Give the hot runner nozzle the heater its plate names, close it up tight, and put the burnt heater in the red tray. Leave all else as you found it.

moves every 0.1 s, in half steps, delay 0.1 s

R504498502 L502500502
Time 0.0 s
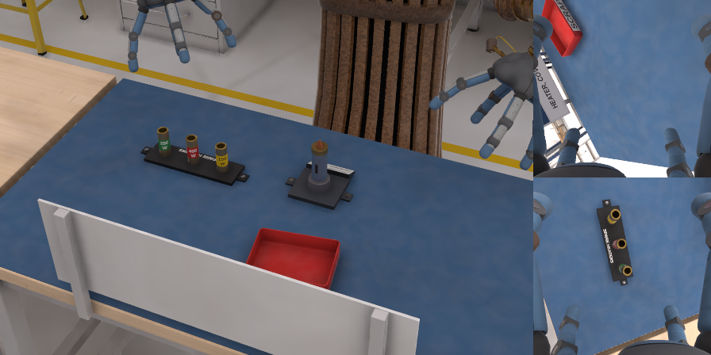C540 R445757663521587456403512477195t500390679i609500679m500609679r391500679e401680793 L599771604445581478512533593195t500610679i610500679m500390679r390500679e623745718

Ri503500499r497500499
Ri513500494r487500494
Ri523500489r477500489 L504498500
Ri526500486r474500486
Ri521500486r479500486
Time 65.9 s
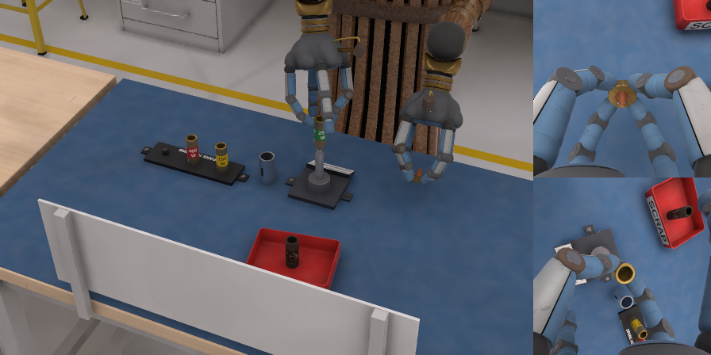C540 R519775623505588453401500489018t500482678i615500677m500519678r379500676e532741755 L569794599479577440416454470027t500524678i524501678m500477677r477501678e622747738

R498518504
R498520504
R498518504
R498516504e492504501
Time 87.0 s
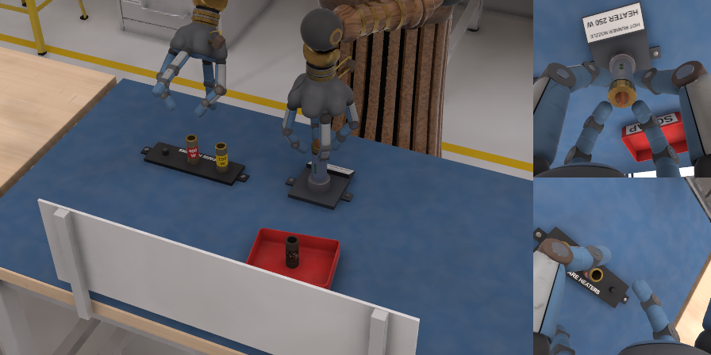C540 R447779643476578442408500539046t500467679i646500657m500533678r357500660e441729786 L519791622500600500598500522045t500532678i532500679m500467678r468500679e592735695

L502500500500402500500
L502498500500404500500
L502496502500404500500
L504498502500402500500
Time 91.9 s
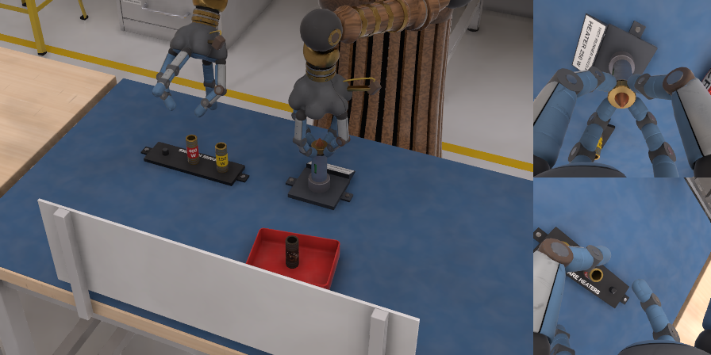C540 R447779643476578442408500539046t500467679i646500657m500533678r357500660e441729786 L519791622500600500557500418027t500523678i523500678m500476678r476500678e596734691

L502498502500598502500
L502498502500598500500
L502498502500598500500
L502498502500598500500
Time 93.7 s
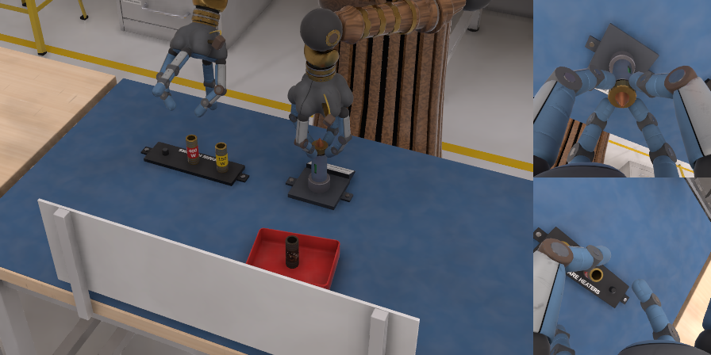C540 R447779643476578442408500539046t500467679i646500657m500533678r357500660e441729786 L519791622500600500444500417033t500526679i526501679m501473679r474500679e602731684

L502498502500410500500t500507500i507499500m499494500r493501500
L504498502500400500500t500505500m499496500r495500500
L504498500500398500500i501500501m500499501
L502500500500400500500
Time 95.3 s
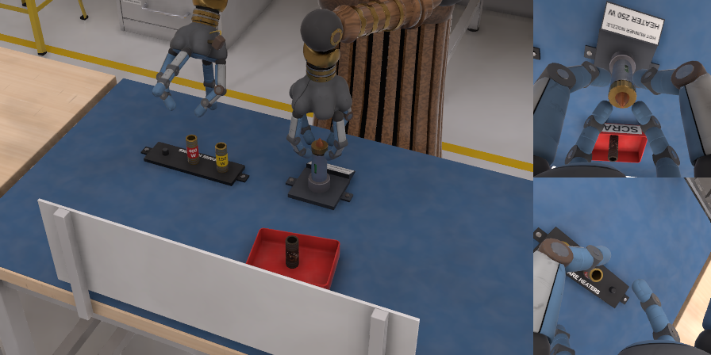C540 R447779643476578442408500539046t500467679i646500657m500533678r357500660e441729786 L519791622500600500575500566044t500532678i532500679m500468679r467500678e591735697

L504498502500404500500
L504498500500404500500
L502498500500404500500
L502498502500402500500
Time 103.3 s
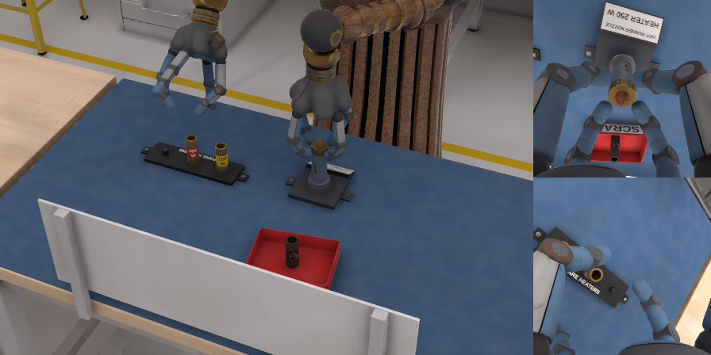C540 R447779643476578442408500539046t500467679i646500657m500533678r357500660e441729786 L519791622500600500576500564045t500533678i532500679m500467679r468500679e592735695

L502498502500404500500
L504498502500404500500
L504500502500404500500
L502498500500404500500
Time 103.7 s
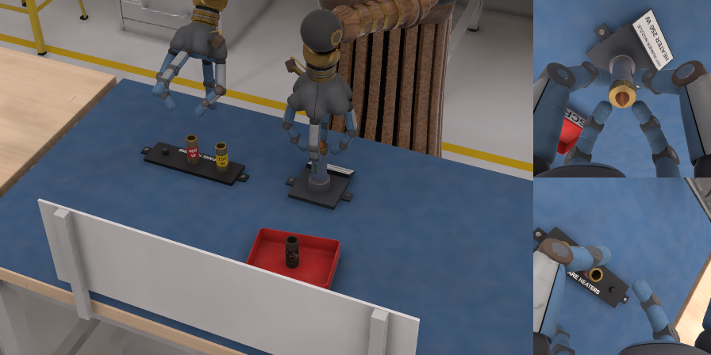C540 R447779643476578442408500539046t500467679i646500657m500533678r357500660e441729786 L519791622500600500512500599045t500533678i532500679m500467679r468500679e590735698

L502498500500404500500
L502498502498404500500
L502498502498404500500
L502498502500404500500
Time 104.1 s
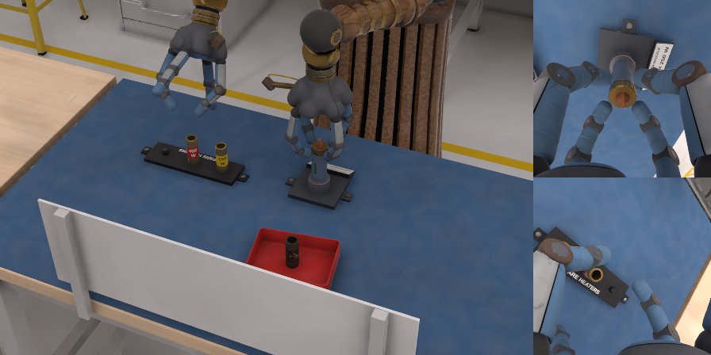C540 R447779643476578442408500539046t500467679i646500657m500533678r357500660e441729786 L519791622500600500434500575045t500533678i532500679m500467679r468500679e586735700

L504498502500404500500
L504498502500422500500
L502498500500462500500
L502498500
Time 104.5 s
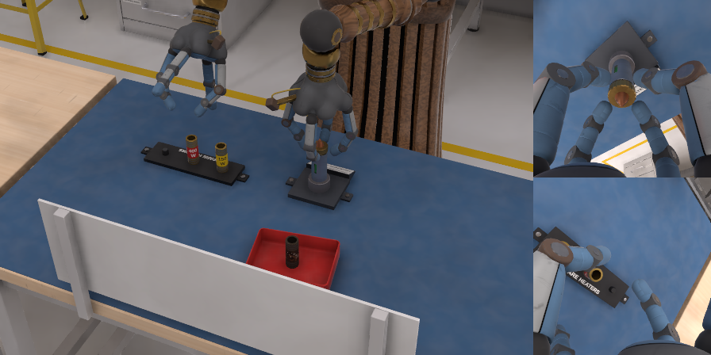C540 R447779643476578442408500539046t500467679i646500657m500533678r357500660e441729786 L519791622500600501404500530045t500533678i532500679m500467679r468500679e584735702

L504498500498500500500
hold
L502498502500500502500
hold
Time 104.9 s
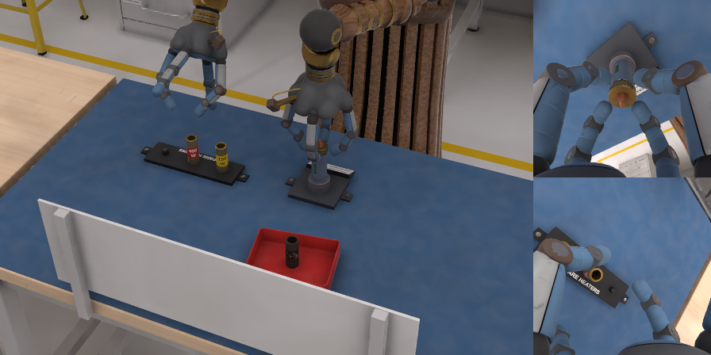C540 R447779643476578442408500539046t500467679i646500657m500533678r357500660e441729786 L519791622500600500404500529045t500533678i532500679m500467679r468500679e584735702

hold
Lt500496500i495500500m500505500r505500500
hold
Lt500496500i495500500m500505500r505500500
Lt500496500i495500500m500505500r505500500
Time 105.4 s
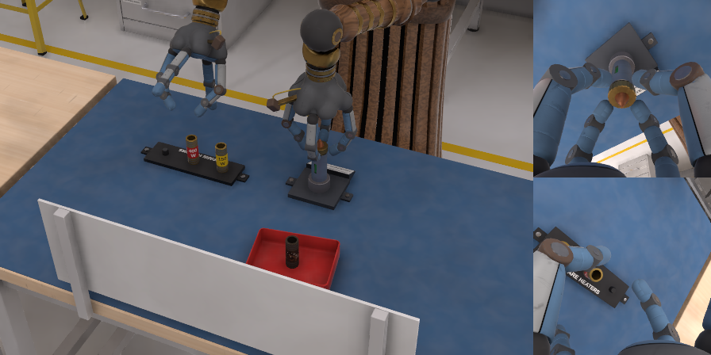C540 R447779643476578442408500539046t500467679i646500657m500533678r357500660e441729786 L519791622500600500404500529038t500529678i528500679m500471679r472500679e584735702

Lt500496500i495500500m500505500r505500500
Lt500496501i495500500m500501500r501500500
Lt500496500i500500499
Lt500490495i483500491m500517491r518500491
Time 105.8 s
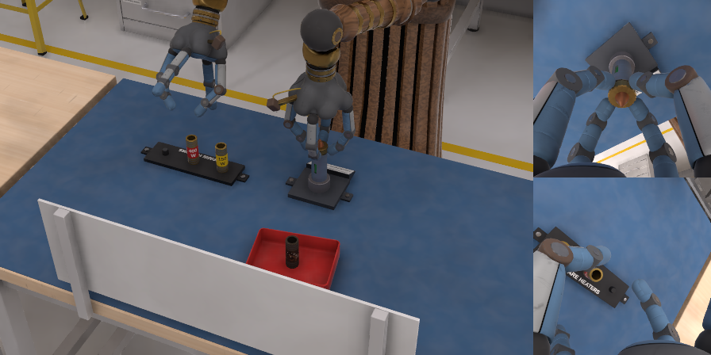C540 R447779643476578442408500539046t500467679i646500657m500533678r357500660e441729786 L519791622500600500404500529032t500526679i525500680m500473680r474500680e584735702

Lt500481488i469500481m500532481r533500481
Lt500479486i466500478m500535478r536500477
L504498502500520500500i467500479r534500478
L502498502500560500500
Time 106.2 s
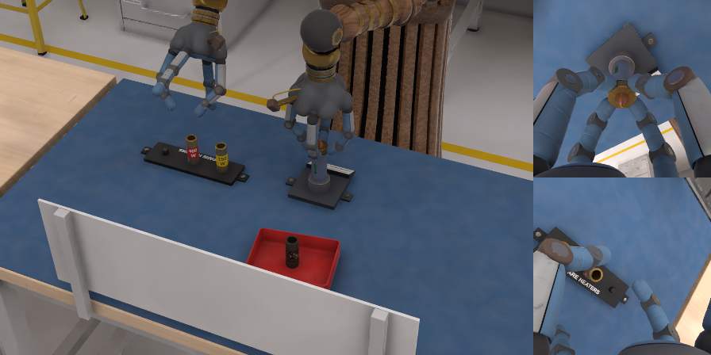C540 R447779643476578442408500539046t500467679i646500657m500533678r357500660e441729786 L519791622500600500405500531028t500523678i524500678m501475678r476500679e585736702

L502498500500588500500t500478486i465500477m499535477r535499476
L502498500500596500500t500475484i461499473m499539474r539499473
L504498500500598500500t500471481i457499468m499543468r544499467
L504498500500598502500t500471480i456499467m499544467r545499466
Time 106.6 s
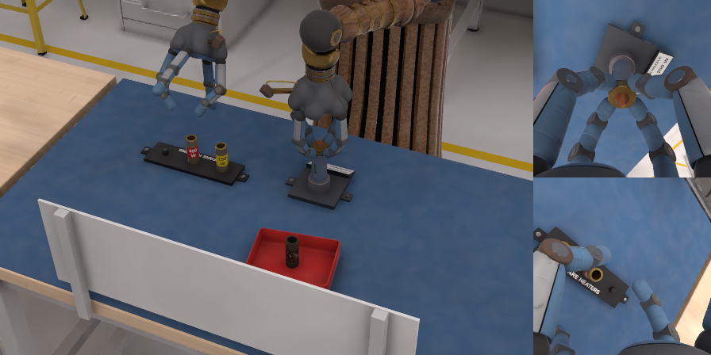C540 R447779643476578442408500539046t500467679i646500657m500533678r357500660e441729786 L519791622500600500437500577028t500523678i523500678m500476678r476500678e586735700

L504498500500598502500
L502498500500598500500
L502498500500598500500
L502498500500598500500
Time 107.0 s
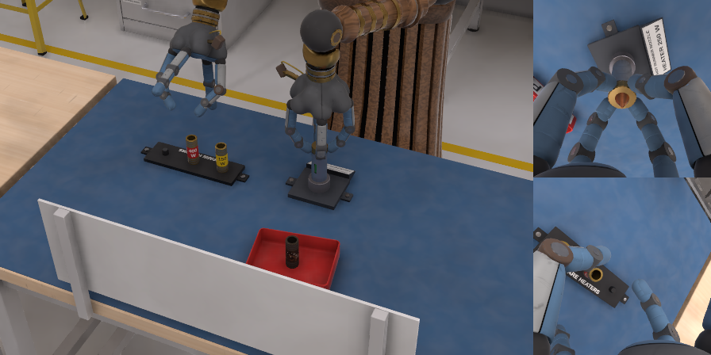C540 R447779643476578442408500539046t500467679i646500657m500533678r357500660e441729786 L519792622500600500517500599027t500523677i523500678m500476678r476500678e589735698

L502498500500598500500
L502498500500598500500
L502498500500598500500
L502498500500598500500
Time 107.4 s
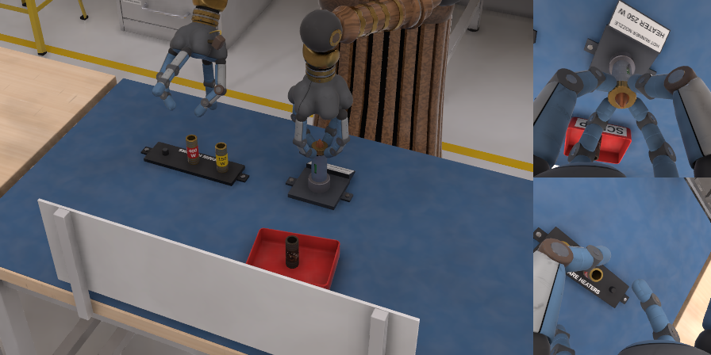C540 R447779643476578442408500539046t500467679i646500657m500533678r357500660e441729786 L519792622500600500574500567027t500523677i523500678m500476678r476500678e591735696

L502498500500598500500
L502498500500598500500
L502498500500598500500e515492476
L502498500500598500500
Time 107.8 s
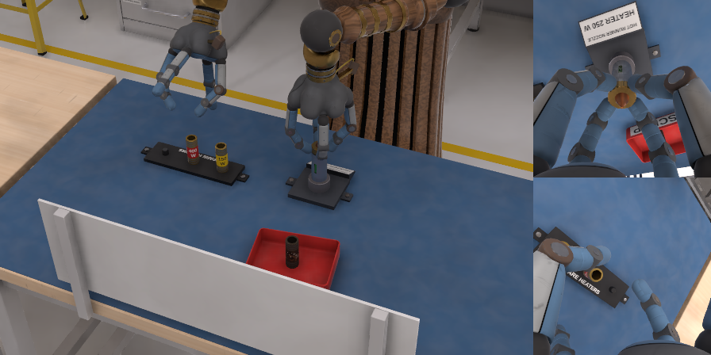C540 R447779643476578442408500539046t500467679i646500657m500533678r357500660e441729786 L519792622500600500600500497027t500523677i523500678m500476678r476500678e594735694

L502498500500598500500
L502498500500598500500
L502498500500598500500
L502498500500598500500
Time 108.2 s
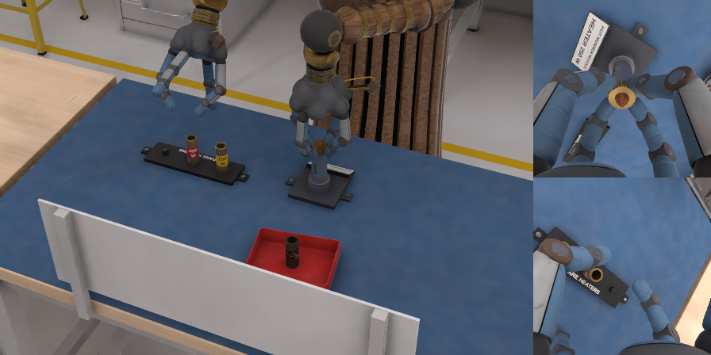C540 R447779643476578442408500539046t500467679i646500657m500533678r357500660e441729786 L519792622500600500563500422027t500523677i523500678m500476678r476500678e599733689

L502498502500598500500
L502498502500598502500
L502498502500598502500
L502498502500600500500
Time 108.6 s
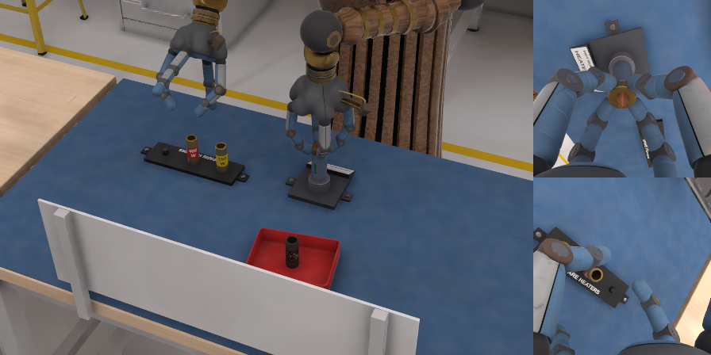C540 R447779643476578442408500539046t500467679i646500657m500533678r357500660e441729786 L519792622500600500502500400027t500523677i523500678m500476678r476500678e601732686

L502498502500602500500
L502498502500588500500
L502498502500548500500
L504498502500514502500
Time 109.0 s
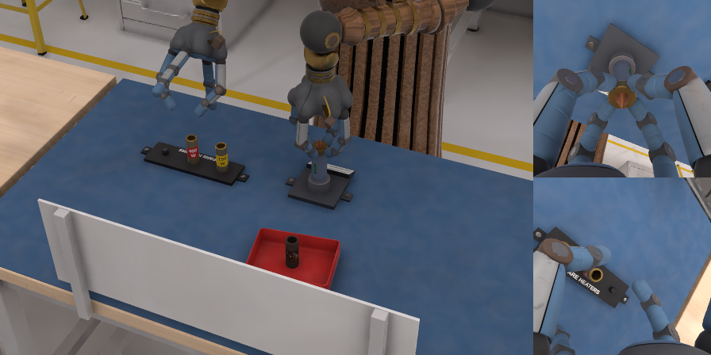C540 R447779643476578442408500539046t500467679i646500657m500533678r357500660e441729786 L519792622501600500431500428027t500523677i523500678m500476678r476500678e605729680

Lt500474484i460499472m499540472r541499471
Lt500480488i467499479m499533479r534499478
Lt500487493i478499488m500522488r523499488
Lt500497499i494500498m500506498r506500498e501494490
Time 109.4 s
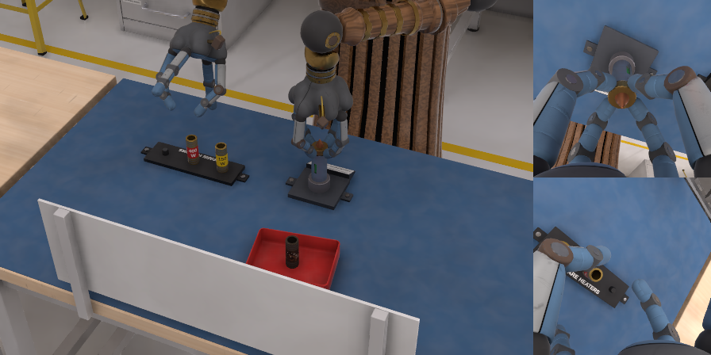C540 R446779643476578442408500539046t500467679i646500657m500533678r357500660e441729786 L519792622500600500429500430028t500523677i523500678m500476678r476500679e605730681

L502498502500498500500t500500499i500499500m500499500r499500500
L502498502500494500500t500501499i501500499e504492486
L502500502500486500500t500501499i501500499m500499499r499500499e503492488
L504500500500472500500t500501499i501500499m499498499r498500499
